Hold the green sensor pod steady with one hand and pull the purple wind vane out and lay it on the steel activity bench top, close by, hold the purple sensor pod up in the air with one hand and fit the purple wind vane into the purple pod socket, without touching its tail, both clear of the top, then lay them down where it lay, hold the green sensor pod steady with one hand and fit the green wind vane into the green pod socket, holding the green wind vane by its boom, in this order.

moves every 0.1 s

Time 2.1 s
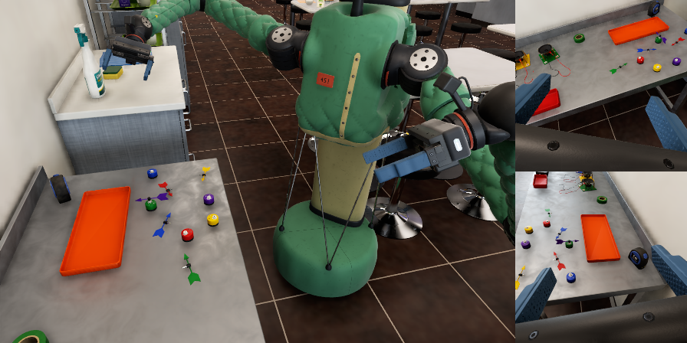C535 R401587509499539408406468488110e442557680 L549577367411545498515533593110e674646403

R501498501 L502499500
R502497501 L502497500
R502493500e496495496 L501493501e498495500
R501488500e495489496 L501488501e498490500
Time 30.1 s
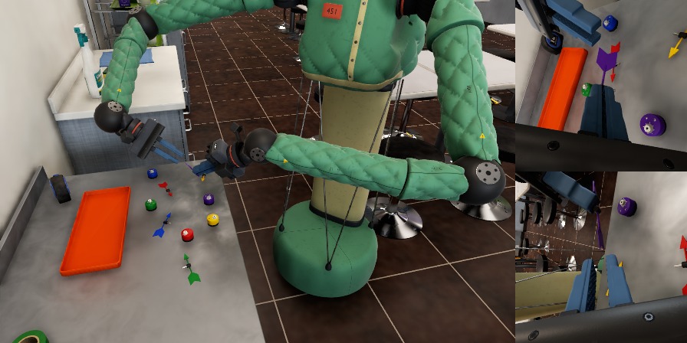C535 R448632458582556486446567449014e399565588 L460634444416549521553581525001e630614410

R518489472489500511500 L506496497501486511500e515537531
R517489473490500510500 L506497498501487510500
R513491480493500508500e499497483 L504497499500491508500
R509494488495500505500 L504499500500494505500
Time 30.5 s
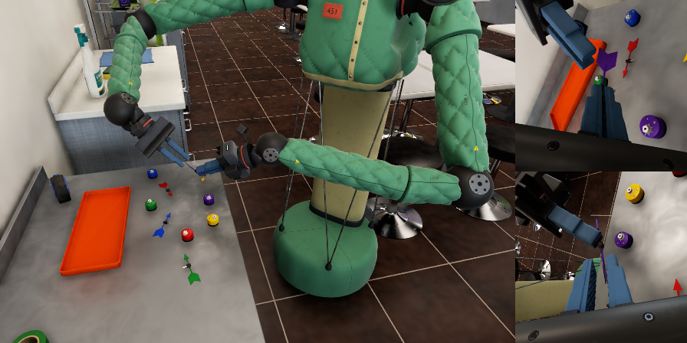C535 R454629447574564479438552441014e399564582 L462633443408538507538586533001e637629424

R504496494497501503500 L502498499
hold
hold
hold
hold
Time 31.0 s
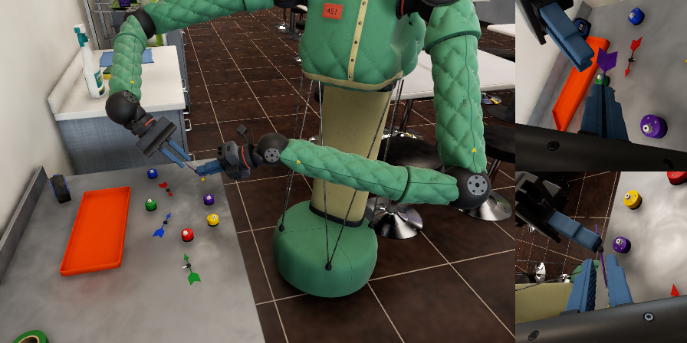C535 R454629446573564477437550441014e399563581 L462633443407537506537587534001e638631427

R504500500500500500495 L502498501
R506502499
R508504497500500499500
R510506497
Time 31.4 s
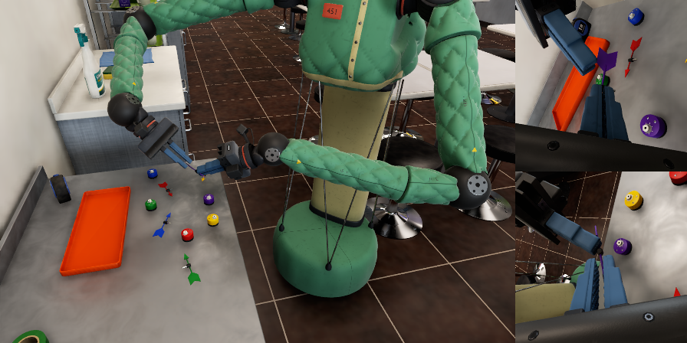C535 R456630446573564477437550441008e399564580 L463633443407537506537587534001e638631427

R511506497
R509504498
R506502499
R504501500
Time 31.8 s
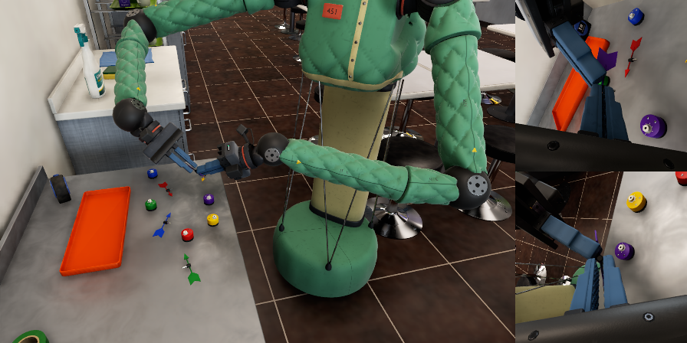C535 R459632445574564477438551441008e400566579 L462633443407537506537587534001e638631427

hold
R502499500500500500492
hold
hold
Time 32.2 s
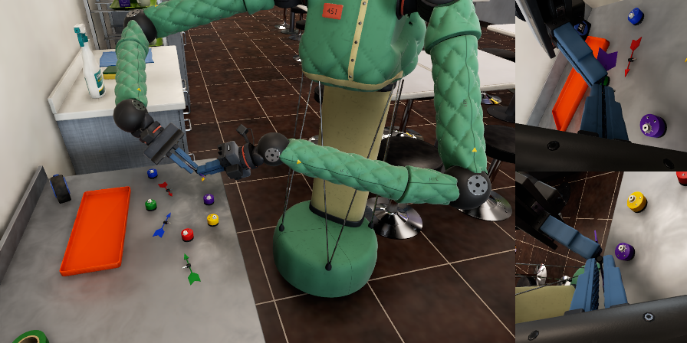C535 R460633445574563477438551440005e400566578 L463633443407537506537587534001e638631427

hold
hold
hold
L501498502500500501510
L501498501500500501508
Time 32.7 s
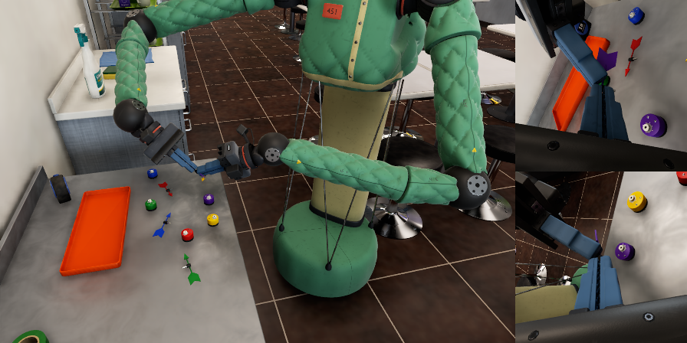C535 R460633445574563477438551441002e400566578 L463633443407537505536587534001e638632427

hold
R501499500500500500500
L501499501
hold
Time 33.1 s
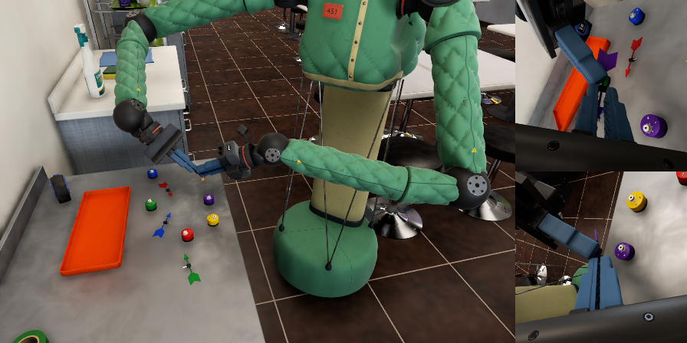C535 R459633444574563477438551441002e400566578 L462633443407536506536587534009e638632427

L503498501
L508496501
L515493500
L524489499501500500500
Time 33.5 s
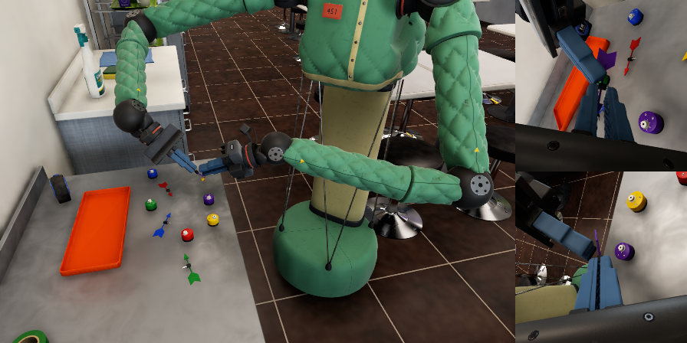C535 R460633444574563477438551440002e400566578 L465632443407536506536587534009e641631427

R502497500 L527490498504498499537
R502497500499499501500 L525494497510495497500e516499501
R502496500497497503500 L517499498514493496500
R503495499494495504500 L507503498516492495500
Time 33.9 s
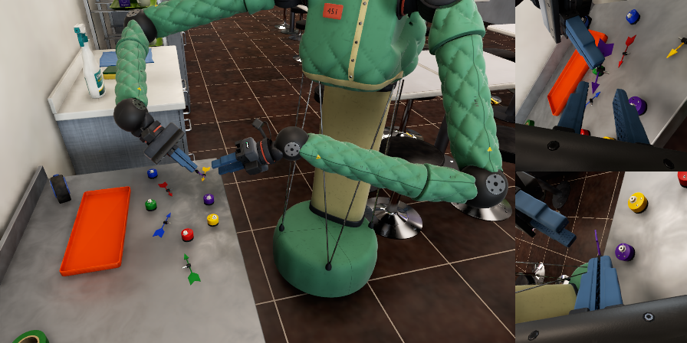C535 R460632444573564477438549438002e400566578 L475630442408539505537580547040e649632428

R503494499492493505500 L502506499517492495500
R503493499491492506500 L501506499517492495500
R504492498491492507500 L501506498516492495500e492508509
R505492498491491507500 L501507498516492495500
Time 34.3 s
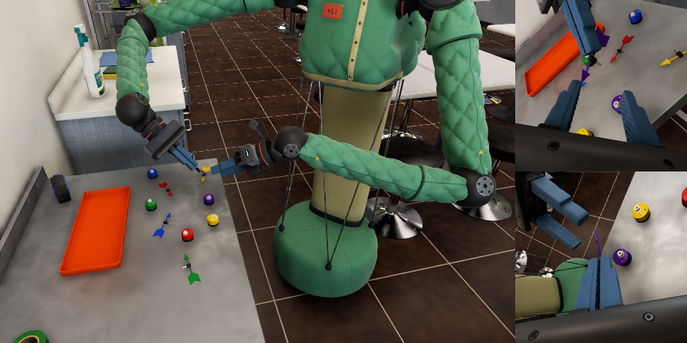C535 R461630444570568477442535426002e399565578 L475633441411546505535562570046e647637434

R505492498490491507500 L501507499516492496500
R504492498490492507500 L501507499516492496500
R504491498490492507500 L501508499516492495500
R505491498491491507500 L501508499516493495500e490507508
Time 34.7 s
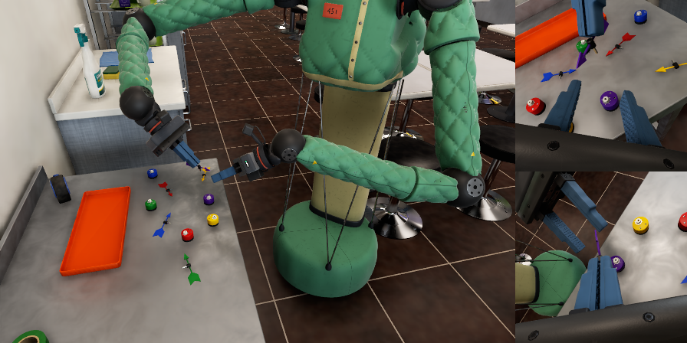C535 R462627442566571475450517415002e399564578 L475637440414551506530540587046e644642441

R504492498491492507500 L502509499516492495500e491507509
R503493497492493506500 L501510499516492495500e487516523
R503494499494494504500 L501509500516492495500e481524537
R503495500496496503500 L501509500516492495500e479524541
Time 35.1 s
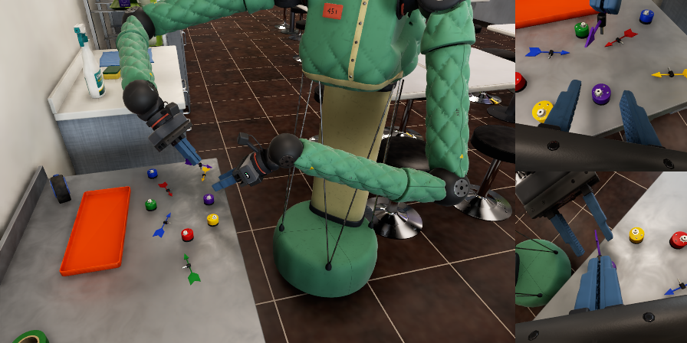C535 R463625441562574474459503409002e399564577 L475641440417555510521515597046e640649451

R502496500498498502500 L501507500512494496500e481518534
L501504500508496498500e485512525
L502502499505497499500e489507514
R502499500
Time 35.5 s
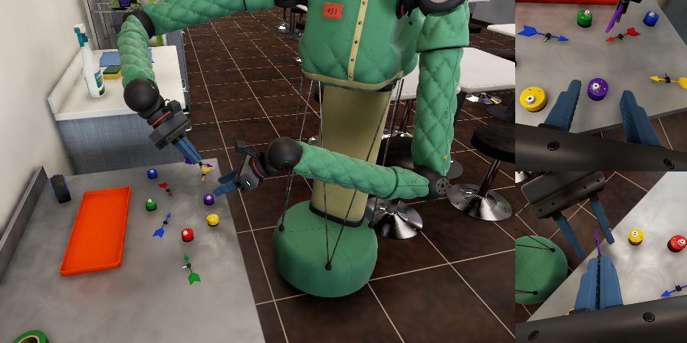C535 R463624441561574474461500408002e399563577 L475644440419557512515500599046e635655463

hold
hold
L501498501
L499500501500500500495e493501502
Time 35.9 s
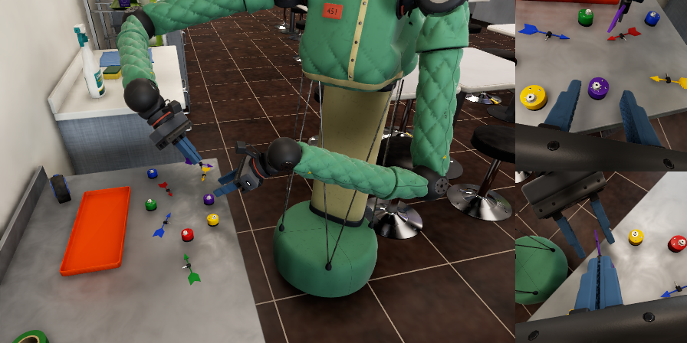C535 R463624441561574474460501408002e399563577 L475644439419557512514500599046e635655463

L497504501e489504509
L493511502e483508520
L487519503e480508522
L485521503e483504513
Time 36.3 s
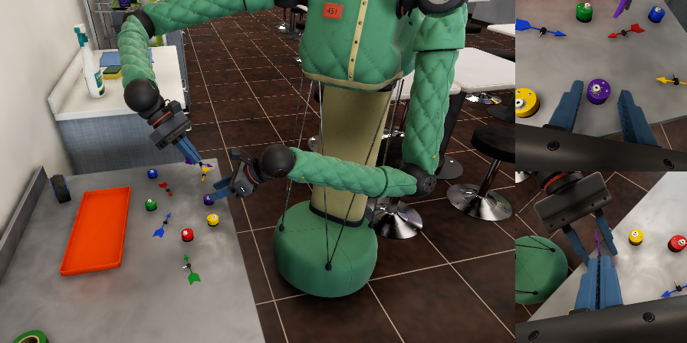C535 R463624441562574474460501408002e399563577 L470651440419557512515500599041e630658470

L487517502e486501505
L492511502500499500500e489501502
L496505501
L498502501
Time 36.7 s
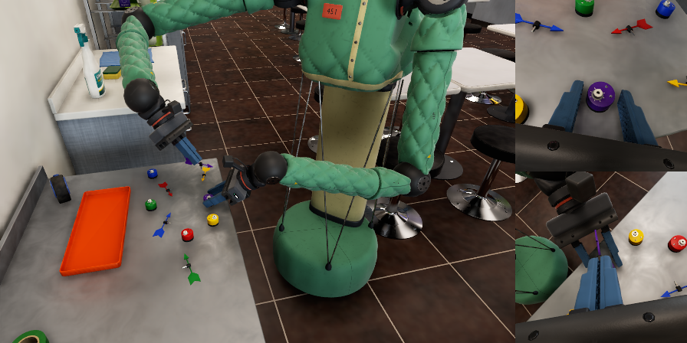C535 R463624441562574474460501408002e399564576 L467655441419557511514500599041e627659472

R501498501499500500500
hold
L502498500499500500460
hold
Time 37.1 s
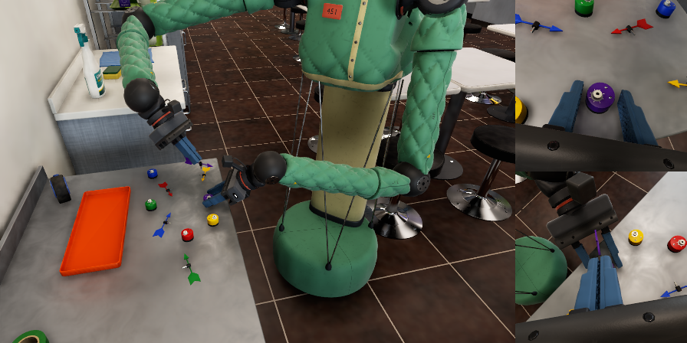C535 R463624441562574473460500408002e399564577 L467656441419558511514501599041e627659473

L501499500500500500500
hold
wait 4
L501496500
L501492500
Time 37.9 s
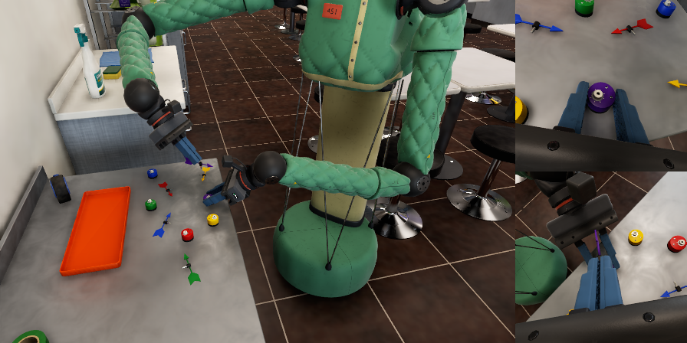C535 R463624441562574473460500408002e399564577 L467655441419558511514500599029e627659472

L501486501500501500500
L501482501500503500500
L501479500500507500500
L502478501500512500500
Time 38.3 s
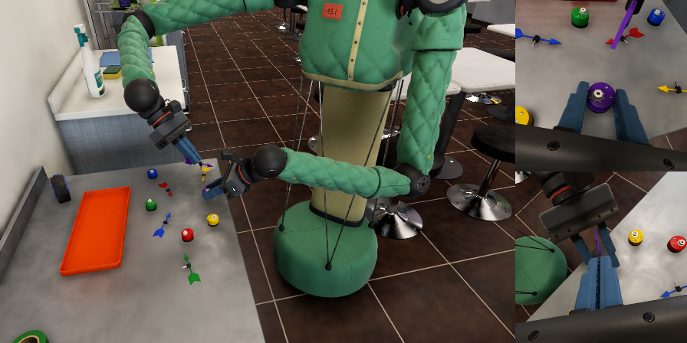C535 R463624441562574473460500408002e399564577 L466649441420558515519500598029e625657468

L502481501500514501500
R502499500 L501485501500513501500e493486472
R504503499 L501488501501510500500
R507508498501500500500 L502493501501506500500
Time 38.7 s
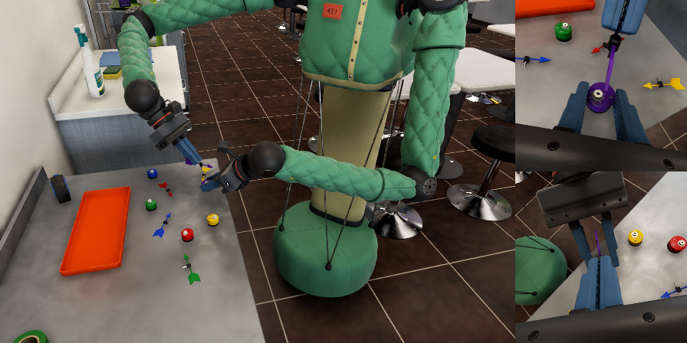C535 R464625441562574473461500408002e399564577 L467643441424558530536500593029e624652458

R509513498 L502496500500503500500
R509516498501499500500
R506513499e502506490
R503507500
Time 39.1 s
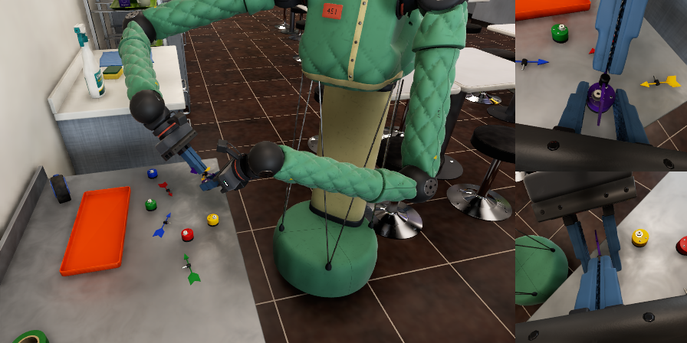C535 R467631440562574475461502408002e400567574 L467642441425558532539500592029e623651456

L501498501
hold
hold
R501499500
hold
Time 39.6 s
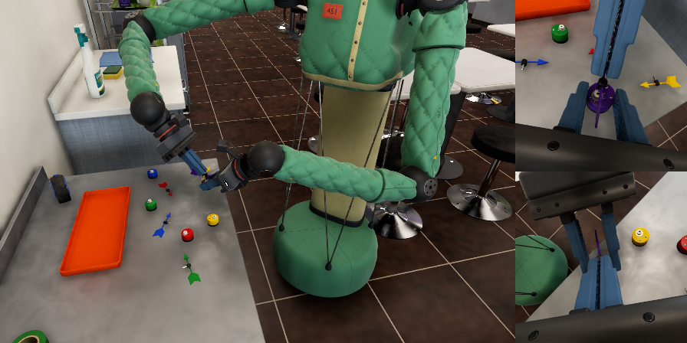C535 R467632440562574475461501408002e400567573 L467642441425558532539500592029e623652456

hold
R501499501
R501500501499501500500
R501501501
R501501501499500500500
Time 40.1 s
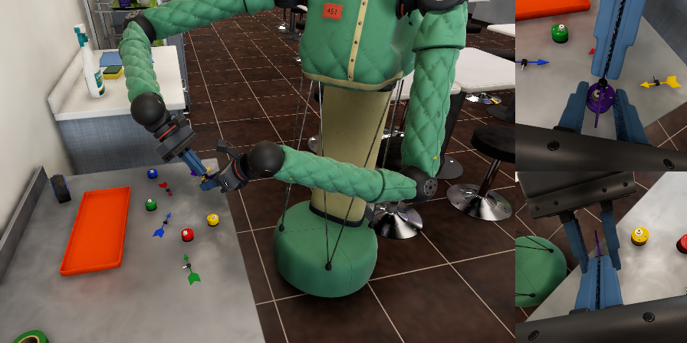C535 R466633440562574474461501408002e400567574 L467642441425558532539500592029e623652456

R501500500499500500500
hold
hold
R502499501
R502500501
